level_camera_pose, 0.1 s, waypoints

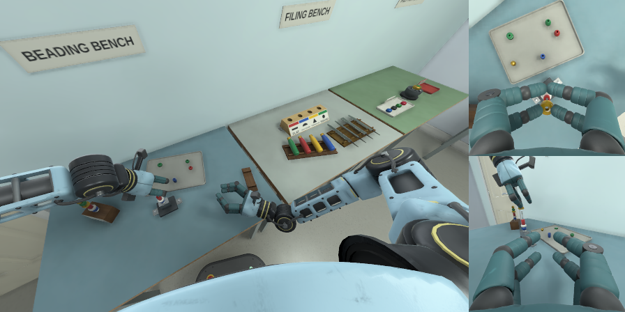R -42 519 230, -93 0 37, 37 1 93, 18, tips 19 -17 132, 19 17 131, -19 17 131, -19 -17 131. L -261 474 239, 7 93 37, 98 0 -19, 0, tips 19 6 108, 19 -6 107, -19 -13 109, -19 13 109. Base. Camera 616, 0 79 61, 100 0 0
R490630308407500537537501593018t500500500i500500500m500500500r500500500 L435618310507593537598500481000t500500500i500500500m500500500r500500500 B500500500

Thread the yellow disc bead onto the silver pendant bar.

R490630307407500537537501593020t500499500i500500501m500501500r500499500 L435619310m500503498r500497498
